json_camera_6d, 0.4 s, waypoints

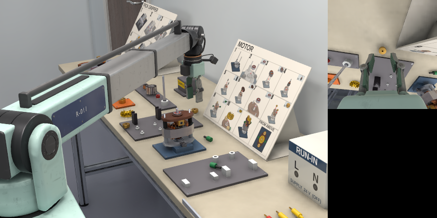R 111 -46 1989, 6 93 36, 57 26 -78, 43. Base. Camera 729, -6 -93 -36
{"arm": {"position": [0.111, -0.046, 1.989], "rotation": [0.816, -0.252, 0.520, 0.575, 0.262, -0.775], "gripper": 0.043}, "base": [0.000, 0.000, 0.000]}

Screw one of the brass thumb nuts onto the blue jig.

{"arm": {"position": [0.113, -0.003, 2.004], "rotation": [0.811, -0.253, 0.527, 0.581, 0.260, -0.771], "gripper": 0.043}, "base": [0.000, 0.000, 0.000]}
